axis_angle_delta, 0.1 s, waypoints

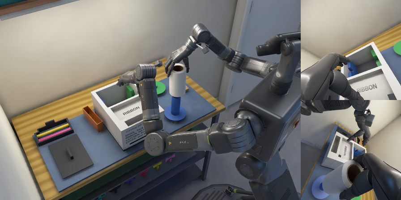R 476 -13 326, 2 0 -100, 50 87 1, 83, tips 14 -2 125, 21 100 126, 4 93 126, -12 91 122, -27 92 108. L 593 193 280, 10 -4 -99, -99 3 -11, 96, tips 15 12 123, 21 -106 124, 4 -106 125, -13 -107 122, -28 -104 102. Base. Camera -230 920 1222, 51 -53 -68, -73 -69 -1

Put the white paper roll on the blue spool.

right position: 0.0 0.1 -1.4; rotation: 0.08 0.99 -0.07 1.3; gripper: 6.9; thumb: 0.1 3.5 0.1; index: -0.2 -2.2 0.3; middle: 0.0 -1.8 -0.3; ring: 0.0 0.0 0.0
left position: 0.0 -0.1 0.0; rotation: 1.00 0.00 0.03 0.1
base: 0.0 0.0 0.0
